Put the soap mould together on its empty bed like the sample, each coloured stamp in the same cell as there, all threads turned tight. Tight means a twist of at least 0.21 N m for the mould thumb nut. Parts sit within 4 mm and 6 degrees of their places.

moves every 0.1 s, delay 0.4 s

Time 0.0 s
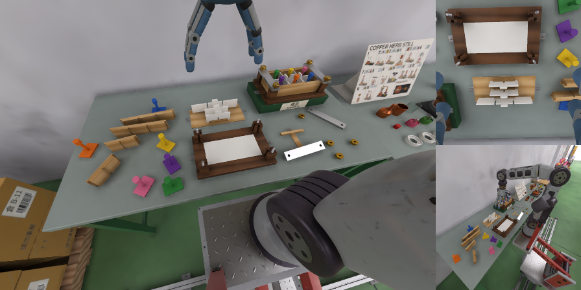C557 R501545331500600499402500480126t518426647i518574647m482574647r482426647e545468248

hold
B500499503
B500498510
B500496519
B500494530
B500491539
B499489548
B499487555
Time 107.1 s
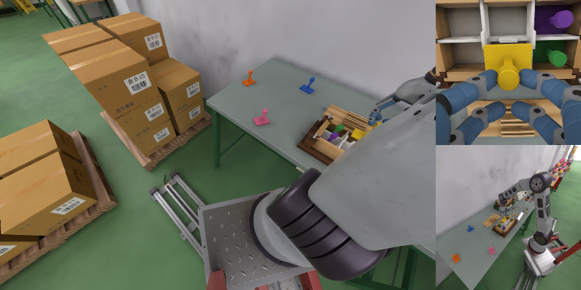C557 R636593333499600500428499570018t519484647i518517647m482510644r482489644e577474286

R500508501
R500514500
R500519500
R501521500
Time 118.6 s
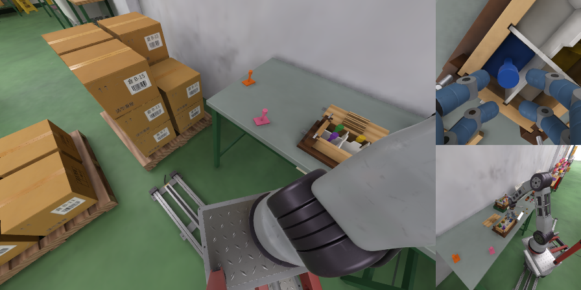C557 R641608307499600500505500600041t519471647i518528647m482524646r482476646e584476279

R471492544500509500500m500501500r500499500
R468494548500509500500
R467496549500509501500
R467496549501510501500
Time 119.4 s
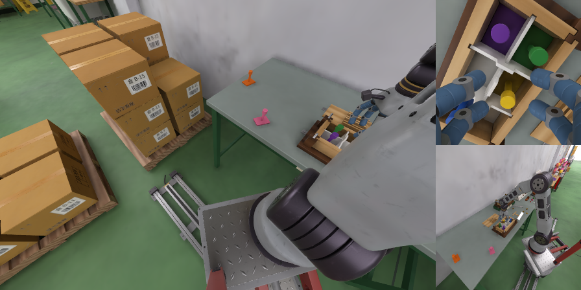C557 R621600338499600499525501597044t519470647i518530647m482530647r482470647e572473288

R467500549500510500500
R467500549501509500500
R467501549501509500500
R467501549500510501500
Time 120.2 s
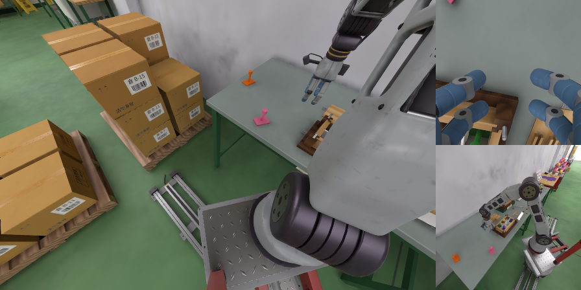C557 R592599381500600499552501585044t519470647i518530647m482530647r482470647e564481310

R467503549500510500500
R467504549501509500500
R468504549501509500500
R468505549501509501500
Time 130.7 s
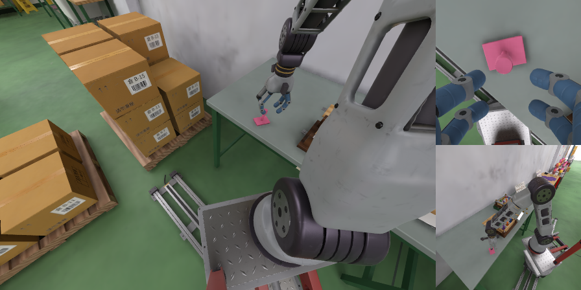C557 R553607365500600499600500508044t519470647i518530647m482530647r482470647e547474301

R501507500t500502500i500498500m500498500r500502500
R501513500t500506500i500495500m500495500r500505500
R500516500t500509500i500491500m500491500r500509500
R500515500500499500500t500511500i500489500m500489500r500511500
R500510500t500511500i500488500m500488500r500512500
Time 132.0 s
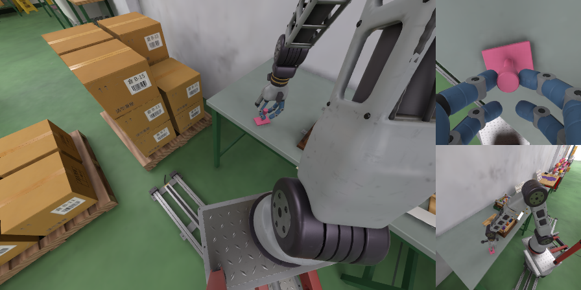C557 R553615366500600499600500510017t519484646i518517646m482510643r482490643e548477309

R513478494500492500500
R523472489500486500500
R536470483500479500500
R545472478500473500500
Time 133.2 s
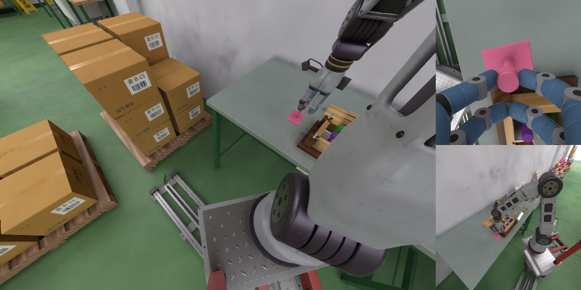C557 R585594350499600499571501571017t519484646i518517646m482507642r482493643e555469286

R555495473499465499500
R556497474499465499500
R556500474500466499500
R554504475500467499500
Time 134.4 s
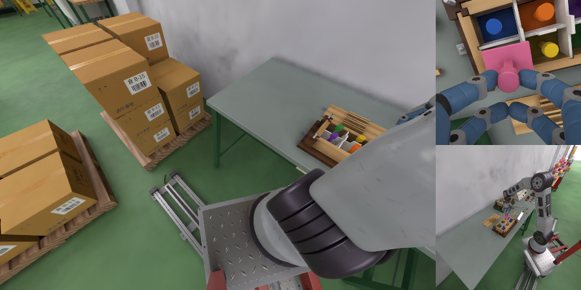C557 R649592320500600500445500583017t519484646i518517646m482507642r482493643e581475281

R500502500
R501504500500500501500
R501505500
R500505500
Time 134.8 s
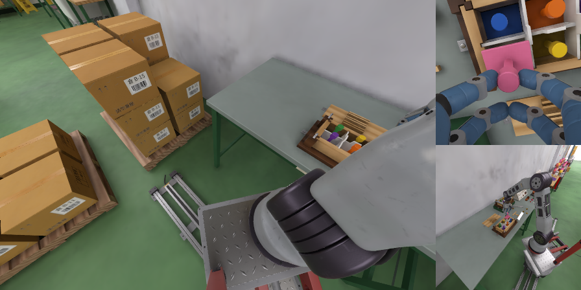C557 R650594320501600500443501582017t519484646i518517646m482507642r482493643e582475282

R500505500
R500507500
R500514500
R500520500
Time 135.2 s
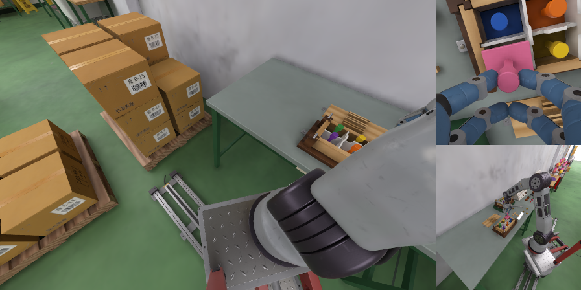C557 R650595320500600500443500582017t519484646i518517646m482507642r482493643e584476282

R500521500
R500520500
R500518500
R500515500
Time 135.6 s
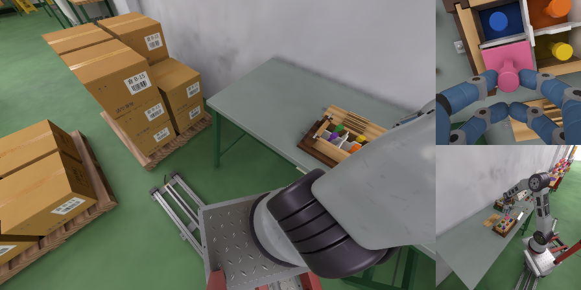C557 R650599320500600500443500582017t519484646i518517646m482507642r482493643e585477283

R500511500
R500508500
R500504500
hold
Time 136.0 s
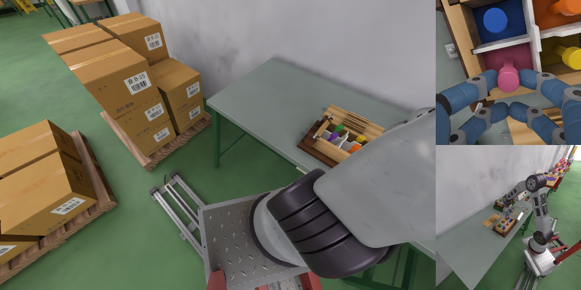C557 R650608320500600500443500582017t519484646i518517646m482507642r482493643e590480286

hold
R500501500t500507498i500490497m500498500
Rt500502499i500497499m500499500r500501500
R500501500t500499500i500501500m500501500r500499500
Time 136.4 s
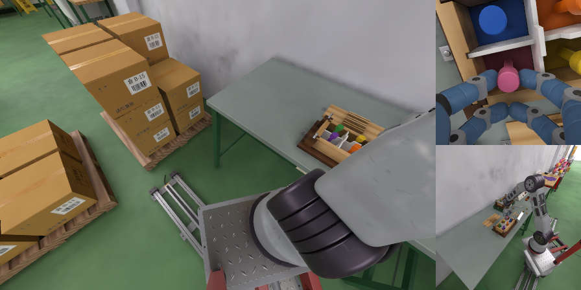C557 R650611320500600500443500582017t519484646i518517646m482507642r482493643e592481287

hold
Rt500499500i500501500m500501500r500499500
Rt500499500i500501500m500502500r500498500
R500499500t500497500i500503500m500503500r500497500
R500497500t500493500i500506500m500510502r500490502
R500492500t500491500i500509500m500515503r500484503
R501487499500501500500t500489500i500512500m500518503r500481503
R506483496500505500500t500489500i500512500m500518502r500482502
R513482492500510500500m500513501r500487501
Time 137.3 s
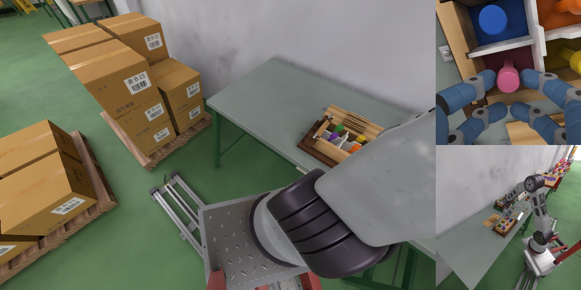C557 R650611320500600500443500582023t519481647i518520646m482510643r482490643e592481287

R523486483500519500500i500504500
R534491476500528500500m500504500
R543495469500535500500
R548498466500539500500
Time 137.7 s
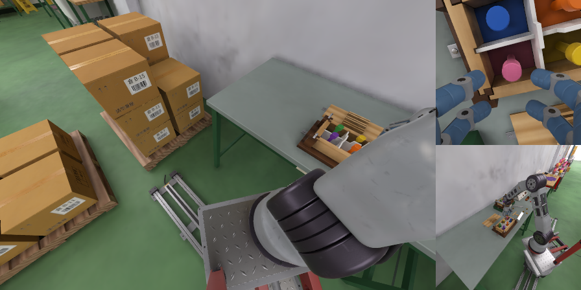C557 R653604318500600500449500586051t519467647i518533647m482531646r482469646e590479284

R551501464500541500500
R551503464500541500500
R550504464500541500500
R550506464500542500500
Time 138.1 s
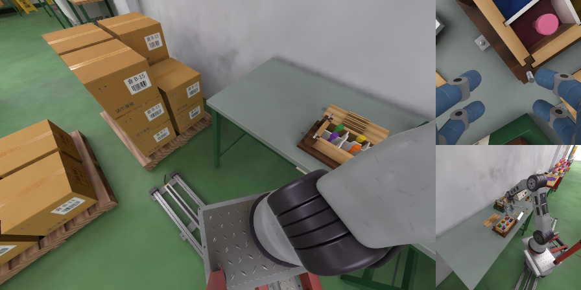C557 R670602305500600500497500600053t519465647i518535647m482534646r482466646e598483279

R550508464500542500500
R550510465499541499500
R550512465499540499500
R549514465500540499500
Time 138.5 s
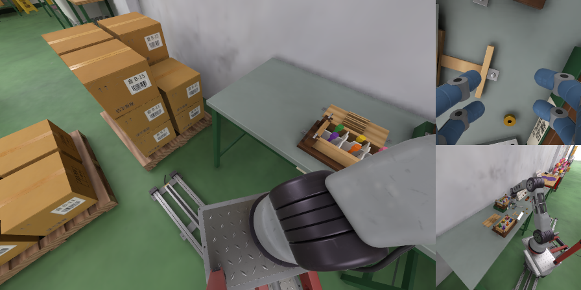C557 R690603292499600500550501587053t519465647i518535647m482535646r482465646e609490275

R548517466500539499500
R545520469500537499500
R537523474500531499500
R528524480500523499500
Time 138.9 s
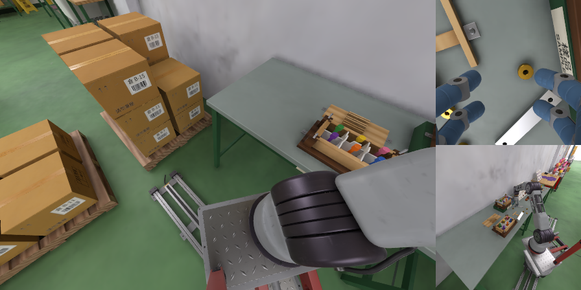C557 R712608276499600500591501542053t519465647i518535647m482535646r482465646e625504268

R517521488500513499500
R508516495500506500500
R503508499
hold
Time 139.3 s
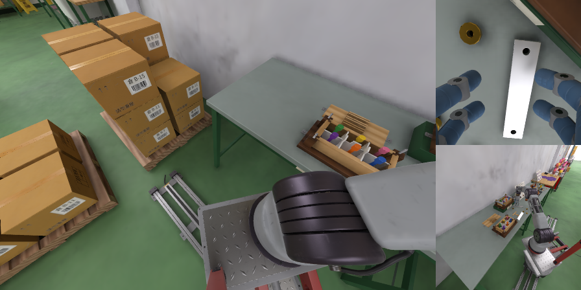C557 R731618263499600500599501489053t519465647i518535647m482535646r482465646e640529261

hold
hold
R500507500t500504500i500497500m500497500r500503500
R500515500t500505500i500495500m500495500r500505500
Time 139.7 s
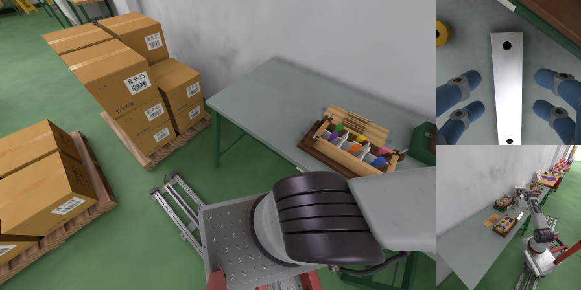C557 R733622262499600501599501483053t519465647i518535647m482535646r482465646e642534260

R500518500t500505500
R500516500t500505500i500495500m500495500r500505500
R500510500t500505500i500495500m500495500r500505500
Rt500505500i500495500m500495500r500505500
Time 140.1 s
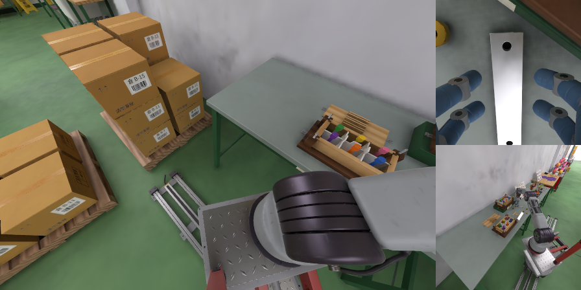C557 R733625262499600500599501483051t519467647i518534647m482534646r482466646e643534260

Rt500505500i500495500m500496500r500505500
Rt500501500i500495500m500496500r500505500
Rt500499500i500495500m500496500r500505500
Ri500499500m500496500
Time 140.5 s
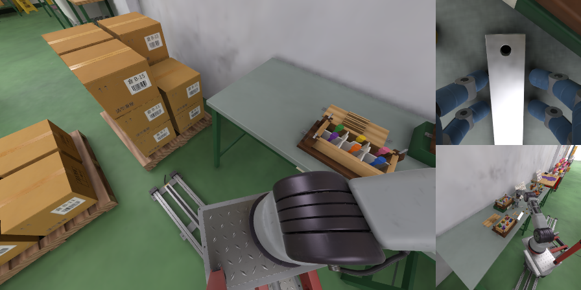C557 R733630262499600500599501483039t519473647i518529646m482528646r482472646e644537260

Rt500505499i500495499m500496499r500505499
R500502500500500500500t500511497i500488496m500488496r500512496
R500501500t500516495i500480493m500481493r500520493
R499495500i500480493m500480493r500520493
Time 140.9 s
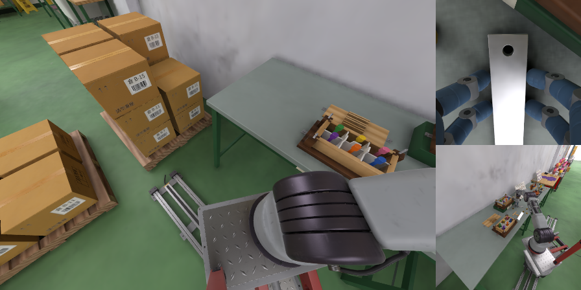C557 R733630262499600500599501483035t519474647i518525647m482525647r482475647e644537260

R497486502500501500500
R490474506500502500500
R481467512500504500500
R470465518500507500500
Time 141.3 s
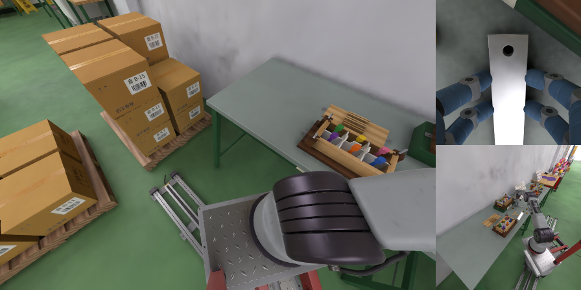C557 R733629262499600500599501483031t519477646i518524646m482524646r482477646e643536260

R461468524500509500500
R456472527500509501500
R454477528500510501500
R452481529500511501500
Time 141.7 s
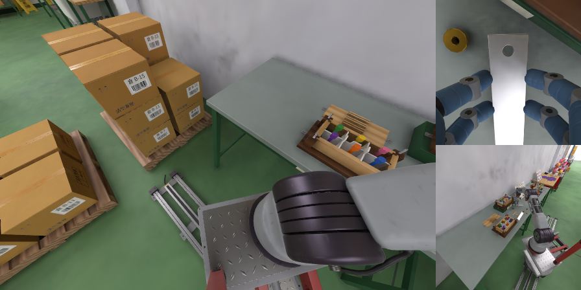C557 R727619265500600501598501479031t519477646i518524646m482523646r482477646e639526261

R451484529500511500500
R451487530500510500500
R451488530500510501500
R451490530500511501500
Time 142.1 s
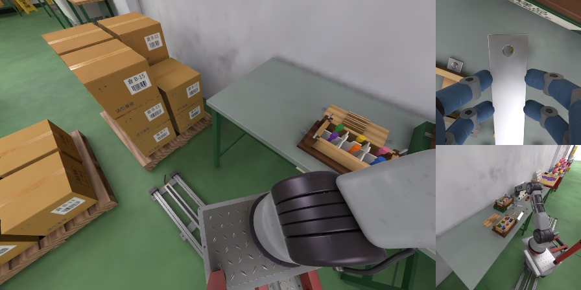C557 R707607277500600501593501464031t519477646i518524646m482523646r482477646e625505267

R450492530500511501500
R450495530500511501500
R451498530500511501500
R456502527500510501500
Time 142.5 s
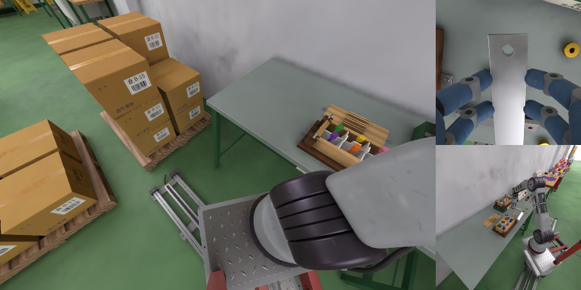C557 R683601291500600500585500448031t519477646i518524646m482523646r482477646e606487273

R464505522501508500500
R476507514501505500500
R488508507500503501500
R496505503
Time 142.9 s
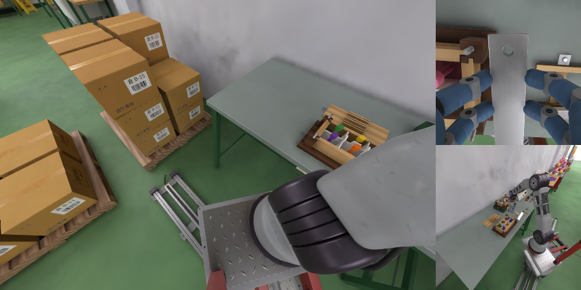C557 R662601304500600500576500435031t519477646i518524646m482523646r482477646e592479278

hold
hold
R500500500
hold
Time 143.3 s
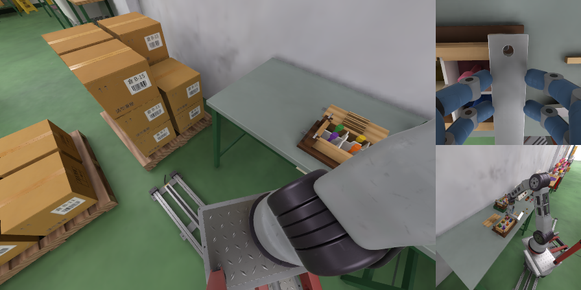C557 R655604308500600500572500431031t519477646i518524646m482523646r482477646e590478279

hold
R501502500
R501504501500499501500
R500505501
R500504500
R500505500
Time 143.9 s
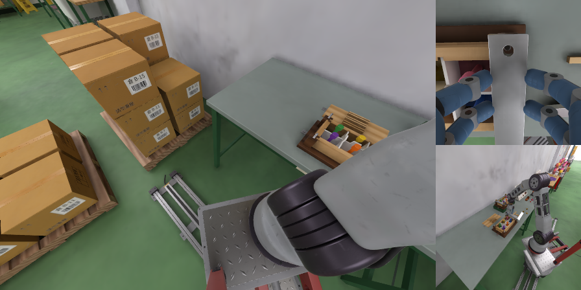C557 R655604308499600500572501431031t519477646i518524646m482523646r482477646e590479280

R500507500
R500510500
R500512500
R500511500
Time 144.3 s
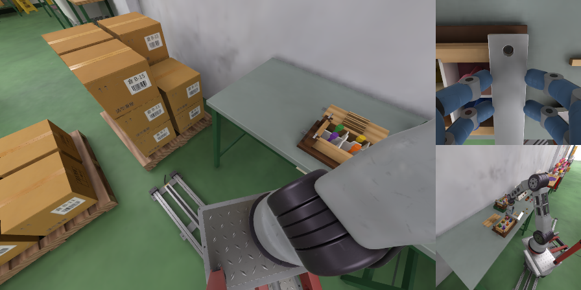C557 R655606308499600500573501431031t519477646i518524646m482523646r482477646e591479280

R500508500
R500504500
hold
hold
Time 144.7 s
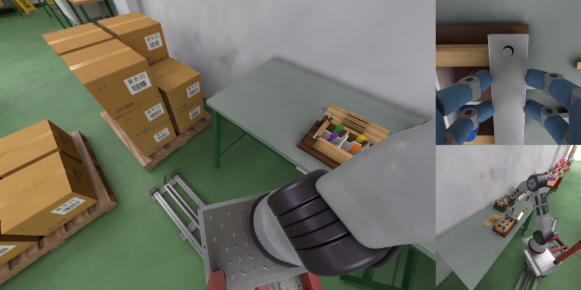C557 R655610308498600500573501431031t519477646i518524646m482523646r482477646e594481281

R500500500t500510497i500485496m500486496r500514496
R500501500t500503499i500495499m500495499r500505499
Rt500499500i500501500m500501500r500499500
hold
Rt500499500i500501500m500501500
Rr500499500
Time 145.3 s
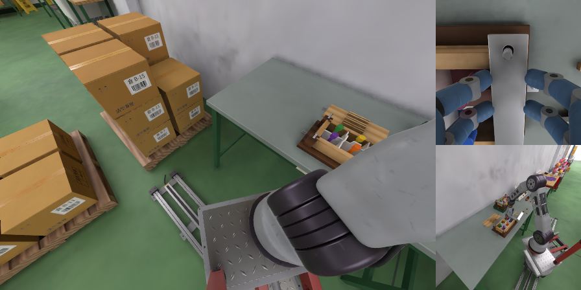C557 R655612308499600500573501431031t519477646i518524646m482524646r482476646e595482282

R500499500t500497500i500503500m500503500r500497500
R501497499t500492500i500507500m500507500r500493500
R501494499500499500500t500490500i500510500m500510500r500491500
R501491497500496500500i500507500m500507500
R501487490499489499500
R501484482498481497500t500499500
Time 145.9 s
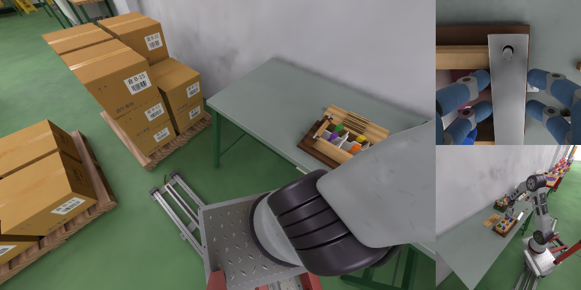C557 R655612308498600500573501431037t519474646i518527646m482527646r482473646e595482282

R502487473497470496500
R503492466496462494500
R503498462497458493500
R502503460498456493500
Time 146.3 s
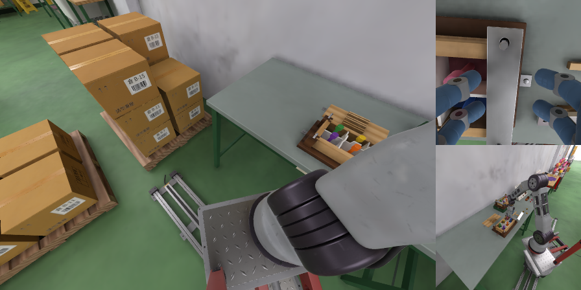C557 R656607305500600499580500441054t519465646i518535646m482534646r482466646e593480280

R502507463499460493500
R502508468500465494500
R503510471500468494500
R503512473501471495500
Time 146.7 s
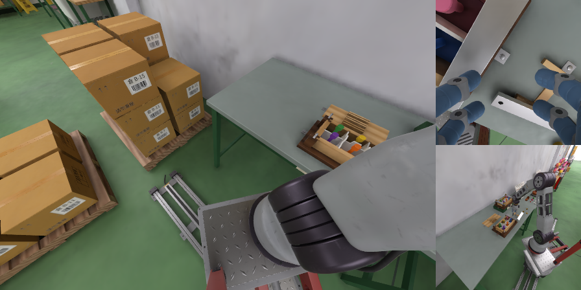C557 R657605290510600499599490494054t519465646i518535646m482534646r482465646e587476273

R502513476501474496500
R502514478501475496500
R502518479502477496500
R501522482502480497500
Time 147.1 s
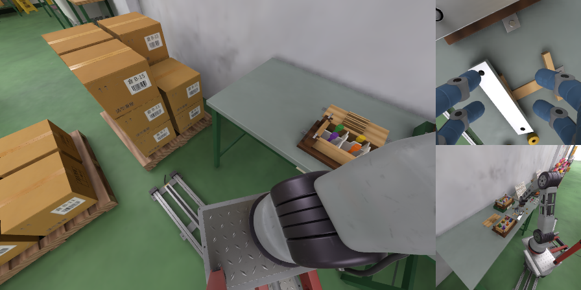C557 R658609277518598507588481543054t519465646i518535646m482534646r482465646e586475265

R501520488501486498500
R500514495
R500507499500498500500
hold
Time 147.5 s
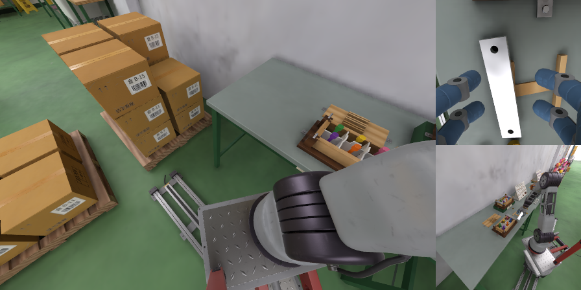C557 R659617267519597517564474572054t519465646i518535646m482534646r482465646e594478257

hold
R500500500
R500501500t500501500i500499500m500499500r500501500
R502507502t500505500i500495500m500495500r500505500
